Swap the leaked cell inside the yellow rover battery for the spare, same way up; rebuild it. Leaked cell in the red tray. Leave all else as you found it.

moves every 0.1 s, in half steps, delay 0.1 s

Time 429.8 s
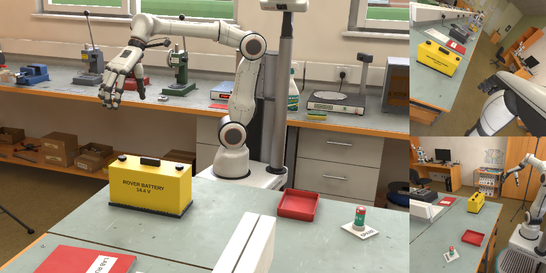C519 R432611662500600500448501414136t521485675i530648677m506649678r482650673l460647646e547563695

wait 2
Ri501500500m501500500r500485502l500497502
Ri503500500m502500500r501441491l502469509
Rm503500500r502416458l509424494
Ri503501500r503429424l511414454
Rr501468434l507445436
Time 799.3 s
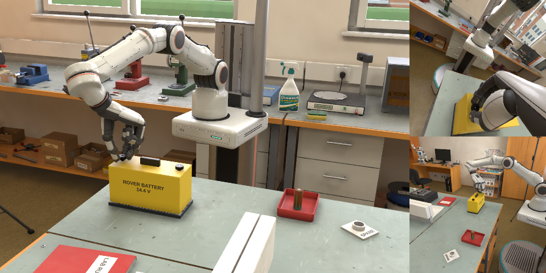C519 R439632581499600502579499561016t521547676i534584678m509584677r486560581l469559574e469551643

R499500502497516498500t500503499i499498499m500499499r500500499l500500499
R499498502497476498500t500499500i500501500m500501500r500499501l500500501
R500498500498444499500t500499500i500502500
R502498501500424500500t500498500i500502500m500502500
R502498501499412502500t500497500i500502500m500503500l501500500
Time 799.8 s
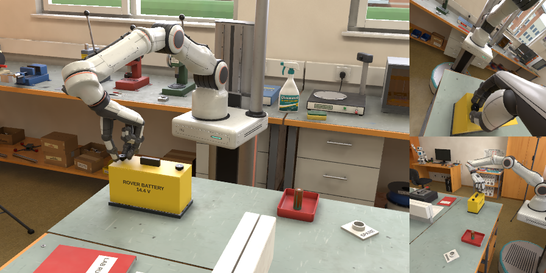C519 R439632581501600500561499579019t521546676i534586678m509586678r486560582l468559574e472551641

R502498501501400503500t500496500i500503500m500504500
R503496502502390504500t500498500i500503500m500503500
R505496503502390504500
R505494503501390503500r500499503l500499502
R503494502501392503500t500499500i500501500l500500504
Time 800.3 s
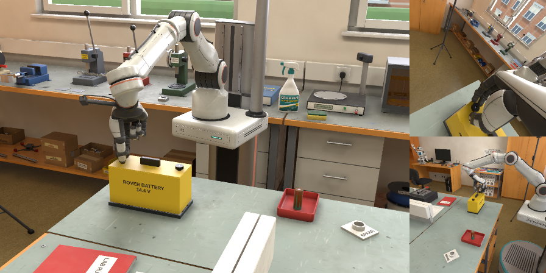C519 R439632581500600499467501594026t521543676i534590678m509590678r486560582l469558574e487536645

R502494504501394503500r500498509l501498507
R502496504501398503500l501500505
R502496504501400503500m500501500r500499507
R502496504499400502500l500500502
R501496505499402502500r500500502
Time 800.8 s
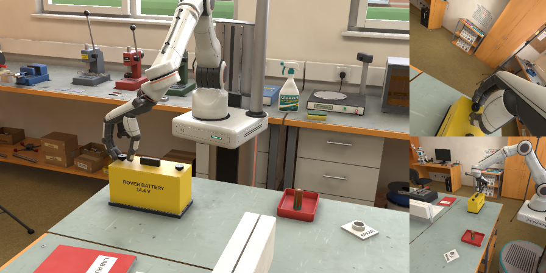C519 R439633581500600501403500525028t521542676i534591678m509591678r486557592l469558581e497518665

R501496505496406502500r500500501l500499502
R501496505496408502500r500500501
R499496506497422501500l501499501
R500496504497440501500l501499501
R498496503497462501500l501499501
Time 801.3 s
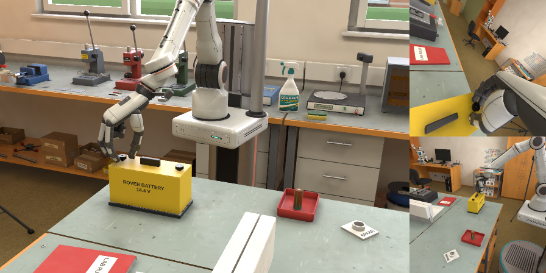C519 R440633582500600500413500451028t521542676i534591678m509591678r486557594l469556583e497510682

R498496503497484501500
hold
Rl500500501
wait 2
R502498501
hold
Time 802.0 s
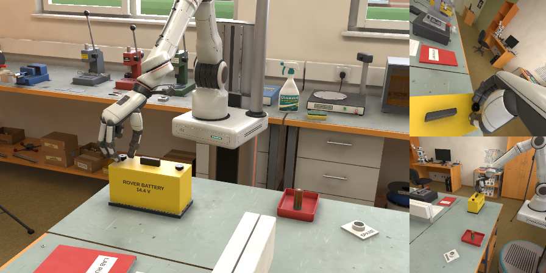C519 R439633582500600499417499445028t521542676i534591678m509591678r486557594l469556585e497510684

hold
hold
Rt500504500i500496500m500495500
hold
Ri499496500
Rt500503500i499497500m500501500
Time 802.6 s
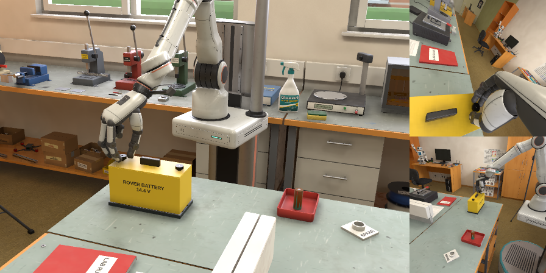C519 R439632582500600499417499445021t521545676i534587678m509588678r486557594l469556585e497510684

Rt501509498i499496499m500495498r500500498l501500498
Rt502522492i498489496m499488495r500500496l501501496
Rt503526490i498487495m499486494r500500496
Rt502518494i498491497m499490496r500500496l501501496
R500498500500512500500t501518494i498490497m500489496r500500496l501501497
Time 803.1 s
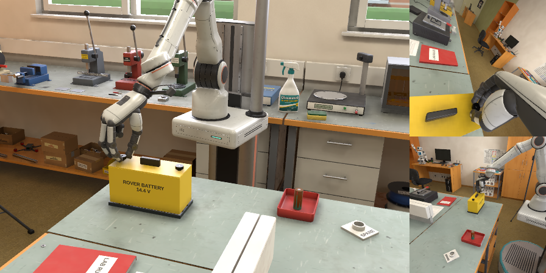C519 R439633582500600499417499445014t522550675i533585677m508586677r486557590l470557580e497510684

R500498500500532500500t501519494r500500496l501501497
R502498501500554500500t501520493i499489497m500489496r500501496l500501497
R502498501500576500500t501522492m499488495r500501496l500501497
R500500500503590499500t502523492i498488496m499487495r500501496l500501497
R500500500503594499500t501521493i497489496m500488495r499501496l500501497
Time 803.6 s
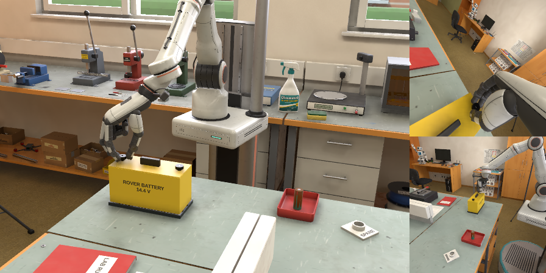C519 R439633581499600499400499498014t522550675i534584677m508586677r486558583l470558575e498514673

R500500500503596499500t501519494i498491497m500490496l500501497
R500500500503598499500t500518494i498492497r499502498
R500500500501600498500t500516495m500491497r500502498
R499500502501602498500t500515495i498493497
R499500502502604497500t500514496i499493498m500492497r500502499
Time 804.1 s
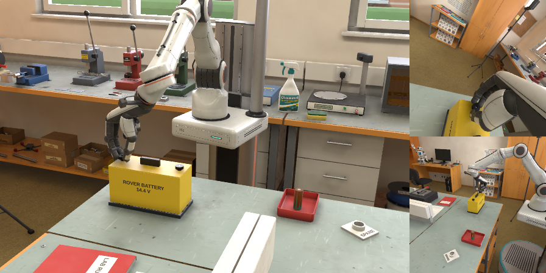C519 R439632581498600499439499579015t522549676i533585677m509586678r486560580l469559572e492530650

R499500502502608497500t500514496
R501500503499610497500t500513496
R501500503499608497500i498494498
R500500504498608496500t499511497m500493497
R501500503498602496500t498510497i498495498m500494497
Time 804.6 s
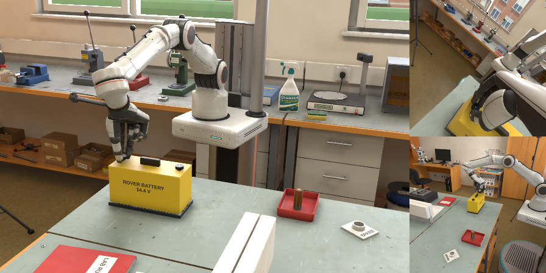C519 R439633581498600501537500593015t523549676i534585678m509586678r486561579l469559572e476550640

R501500503498592496500
R501500503498576496500
R502498501498560496500t499513496i499494498
R502498501497532498500t499507498i500497499m500496499
R502498501497492498500t500501500i500499500m500499500
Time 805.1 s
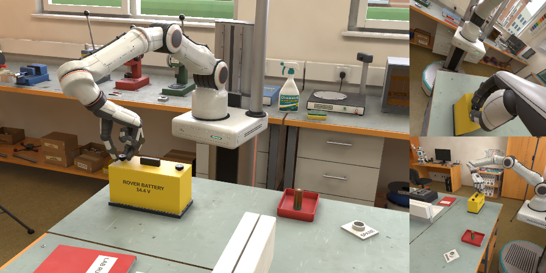C519 R438633581500600502585499553015t522548676i534585677m509586677r486561579l469559572e468550644

R503496499497454498500t500499500i500501500m500501500
R503498499498430499500t500499500i499502500m500502500
R504498500499416502500t500498500i499502500m500503500
R503498502501404503500t500498500i500502500m500503500
R503496502501392503500t500498500
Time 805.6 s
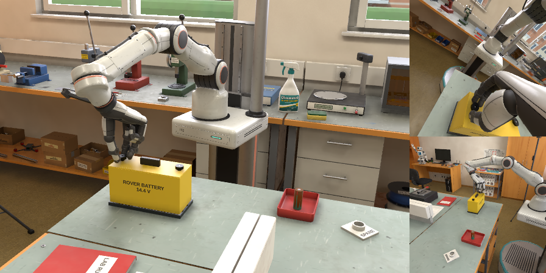C519 R439632581501600499536500593022t523546676i533589678m509589678r486561579l469559572e476549640

R501496503502388504500i500500499
R502496504502388504500
R502496504502390504500r500499502l500499502
R502494504501392503500
R502494504501394503500i500499500
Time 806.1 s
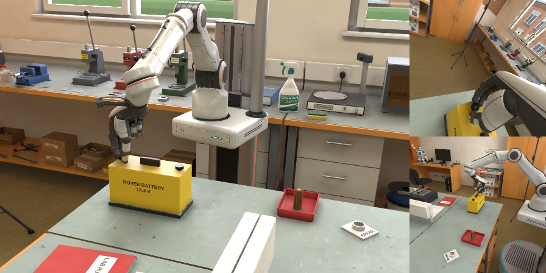C519 R439633581500600500439500579024t522544676i533590677m509590678r486560581l469559574e491530650

R502494504501396503500
R501496503499400502500
R501496505499402502500
R501498505498404503500
R501498505496404502500
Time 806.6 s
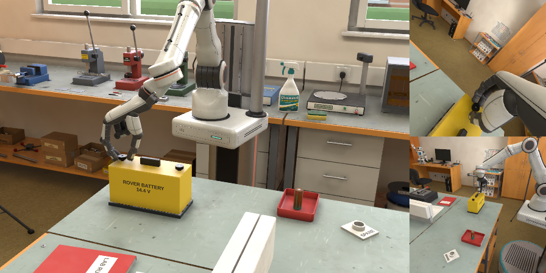C519 R439633581500600500400500498024t522544676i533589677m509590678r486560582l469558574e497514672

R501498505497412501500t499502500i500499501r500497512l501497511
R501496505497430501500t499503500i500498501
R500496504497456501500i500497500l501498508
R501496503497498501500t500505499i500498499m500497499r500500502
R502498501499538502500t502519494i499491497m499490496r500500497l501501497
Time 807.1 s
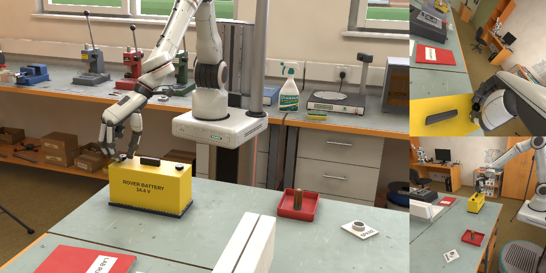C519 R440633582500600500412500452019t522548676i534587678m509590678r486557593l470555585e498510682

R500498500500566500500t503531488i497485495m499484494r500500496l501501496
R500498500500584500500t504534486i497483494m499482493r500500496
R500498500502592501500i497483494r500500496l501501496
R500498500504594500500t502530488i497484495m500485494r500500496
R498498499503598499500t501528489i497486495m500487494r500501496l501501497
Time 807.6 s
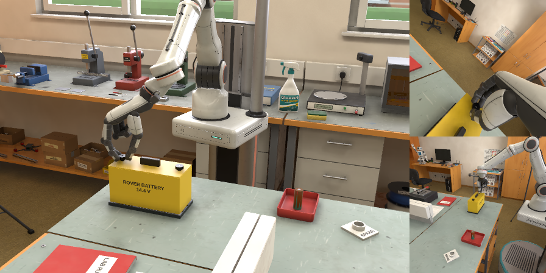C519 R440633581499600499404500527013t523551675i534585677m508586677r486557587l470557579e497518665

R497498501503598499500t500525491i498487496m500489496r500501496l500501497
R499498502503600499500t500520493i498490496m500491496r500501496l500501497
R499500502501604498500t499517494i498492497m500493497r499501496l500501497
R498500503502604497500t499513496i498494498m500494498r499501497l500501497
R498500503500606496500t498511496m500494498r499502498
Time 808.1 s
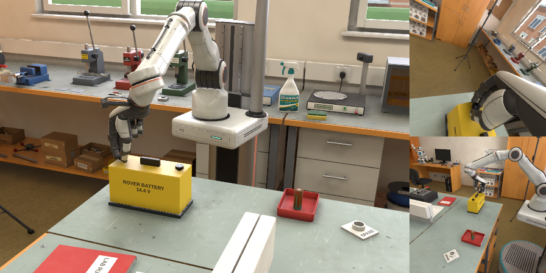C519 R439633581498600500468499595015t523550676i533586677m509586677r486559581l469559574e487537645

R498500503499608497500t498513496r500502498l500501498
R500500504499610497500
R500500504499606497500t499515495i499492497m500493497r500502499
R501500503498594496500
R501500503498582496500
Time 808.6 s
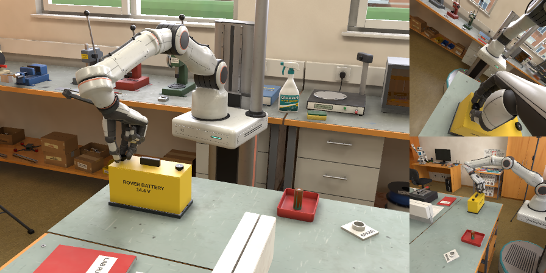C519 R438633581498600502562500579015t522550676i534585677m509586677r486561579l469560572e472552640

R501498503498568496500t499517495i498493498
R503498502497546498500t499514496i498494499m500494498
R503498502497508498500t500505499i500498500m500498500
R504496500497468498500t500499500i501500500m500501500
R504498500498438499500t500499500i500502500m500502500
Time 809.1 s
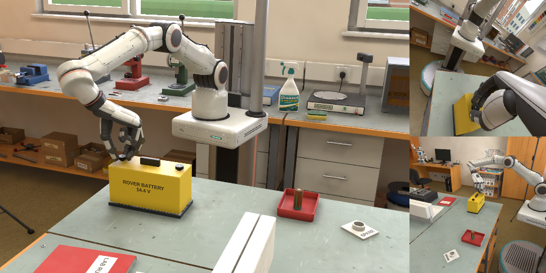C519 R438633581500600501579499561016t523548676i535586678m509586678r486561579l469560572e469551643

R504498500498422499500t499499499i500502499m500502499
R504498500500408500500t499499499i500502499m500503500
R503496502501396503500
R502496504502390504500t500499500m500501500
R502496504502386504500i499499500
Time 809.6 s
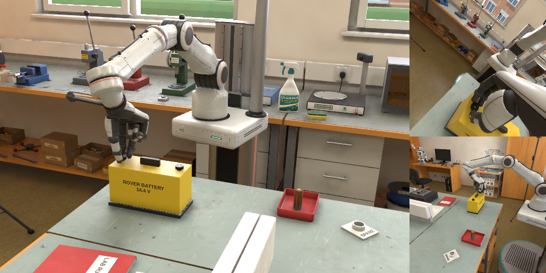C519 R439632581500600500505500600022t522546675i535589677m509590677r486561579l469560572e481545641

R502498504501388503500r500500501l500500501
R502496504501392503500t500498501i499501501r500500504l500499502
R501494503501392503500
R503494502501396503500r500499502l500499502
R502496504499400502500m500501501r500499503l500499502
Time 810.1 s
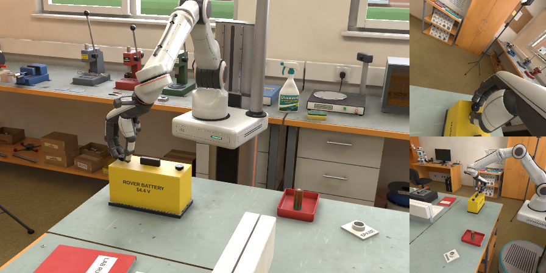C519 R439632581500600500417500556024t522544676i534590678m509590677r486561583l468559574e494524657

R502496504499402502500
R501496505499402502500t500499500i500501500r500499502l501500502
R501498505498404503500m500501500r500499502l501500502
R501498505496406502500t499498500r500500503l500500504
R501498505497422501500i500501500r500500503l500500502
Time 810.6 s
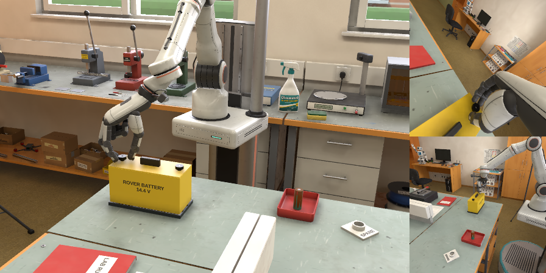C519 R439633581500600501404500471027t522543677i534591678m509591678r486560587l469558578e498512678

R501496505497442501500r499500503l500500502
R501498503497466501500r499500503l501500502
Rr500500503
R501498503r500499502l500500502
Rl500499502
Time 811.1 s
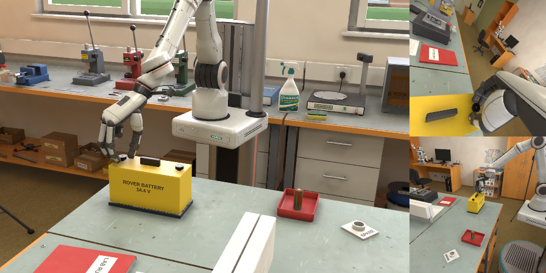C519 R439633582499600500417500445028t521542677i534591678m509591678r486559591l469558581e497510683

Rt500501500i500499500m500498500r500498502l501498503
Rt500505500i500495500m500495500
Rl501499502
Rt500504500i500495500m500499500
Rt500505498i500498499m500497498r500500499l501500500
R501498503t501515495i499494497m499492496r500500496l501500496
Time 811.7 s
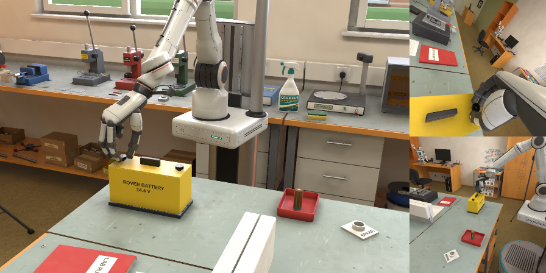C519 R439633582499600500416499445019t521547676i534586678m509589678r486557593l470556585e497510683

hold
R501498503500516500500t502517494i498493497m499490496r500500496l501501496
R501496503500536500500t503523492i498490497m500488495r500500496l501501496
R500498500500558500500t503525490i498488496m500486494r500501496
R500498500500580500500t503530488i498485495m500484493r500501496l500501497
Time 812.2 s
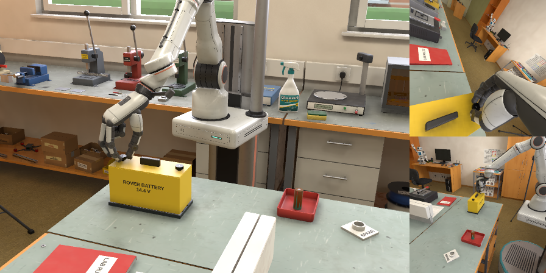C519 R440633582500600499405499468014t522550675i533585677m508587677r486557587l470557578e498511679

R500498500501590498500t503532486i497484494m499483492r500501496l500501497
R500498500503594499500t502533486i497483494m499482492r500501496l500501497
R500498500503596499500t502530488i497485495m499484493r500501496l500501497
R500498500503598499500t501528489i497486495m500485494l500501497
R499498502501600498500t501525491i497487496m500487495r499502498
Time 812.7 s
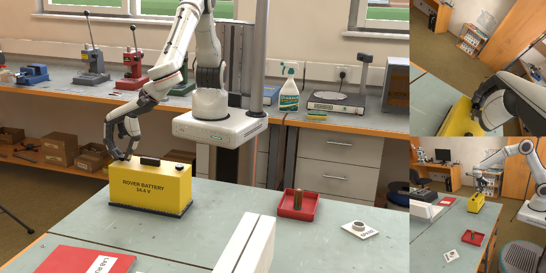C519 R439633581498600499416499554013t523551675i534585677m508586677r486559581l469559573e495523658

R499498502502602497500t500522492i498488496m500488495l500501499
R499498502502604497500t499518494i498490497m500490496r499502499
R498500503502606497500t499516494i498492497m500491496
R498500503499610497500t499514496m500492497r500501499
R500500504499608497500t499513496i499493498m500493497
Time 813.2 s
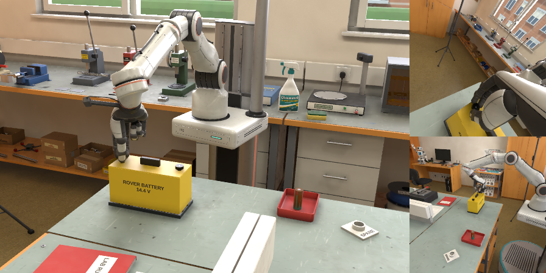C519 R439633581498600501501499600014t522550675i533585677m508586677r485561580l469560572e482544641

R500498504499608497500t499515495i499492498m500492497
R501500503498598496500t499516495
R501500503498588496500
R502498504497572498500t498515495
R502498501497556498500t498514496i498494498m500493498
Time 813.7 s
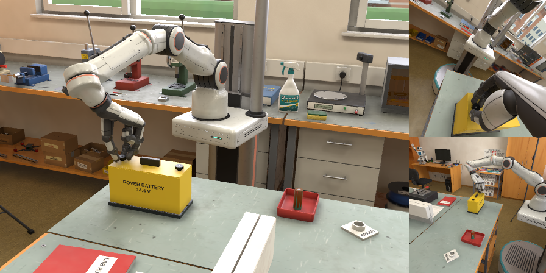C519 R438633581499600502578499562014t522549676i534584677m508586677r486561579l469560572e469551642

R503498502497524498500t499507498i499497499m500497499
R504498500497482498500t501500500i501500500m500500499
R504498500497448498500t501499500i500501500m500501500
R504496500498426499500t500499500i500502500m500502500
R503496502499412502500t499498499i499502499m500503500
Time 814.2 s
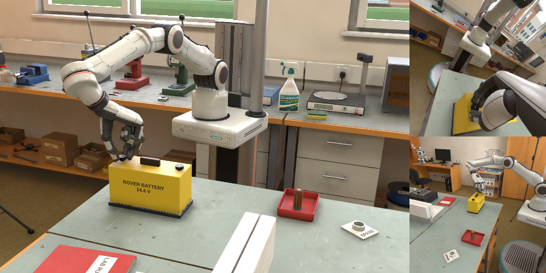C519 R439632581501600500564499577019t523547676i534587678m508587677r486561579l469560572e471552641

R503498502501400503500i500502500m500503500
R503498502502390504500
R503496502502386504500
R502496504502386504500
R501496505501390503500
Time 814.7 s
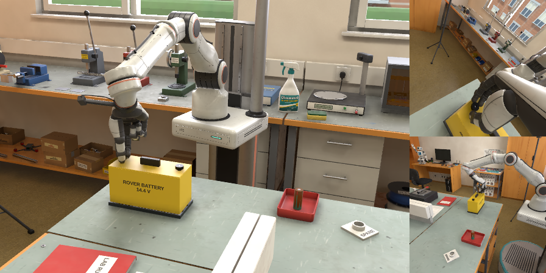C519 R439633581500600500471500596023t522546675i534589678m508590677r486561579l469560572e486538644

R502494504501392503500t500500501
R502494504501396503500
R502496504501396503500t499499501r501499502l499499502
R502496504501398503500
R503496507498400503500t499498500i499501500r501495505l501496504
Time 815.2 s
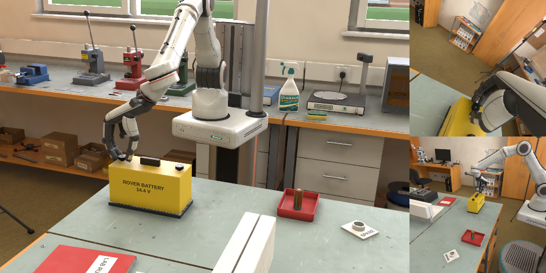C519 R439633581500600500405500530023t522545676i534589678m508590677r487560581l468559574e496519664

R501496505498402503500r499498508l501499504
R503498507499404502500
R503498507499414502500t500503500i500495500m501496500r499500509l501499508
R501498505497434501500i500495500
R502498504497464501500m500496500
